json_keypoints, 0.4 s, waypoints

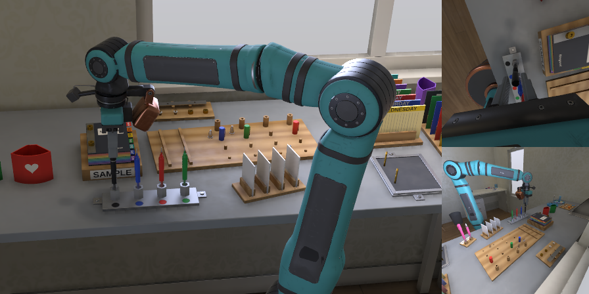R 196 445 149, 0 2 -100, 95 32 0, 25. Camera -1189 -23 1047, 84 13 -52, 17 -98 3
{"arm": {"points": [196.5, 442.5, 268.7, 175.0, 437.5, 148.7, 217.5, 451.9, 148.8]}}

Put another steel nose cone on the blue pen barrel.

{"arm": {"points": [232.2, 418.0, 318.7, 209.8, 413.2, 198.8, 252.3, 427.6, 198.7]}}
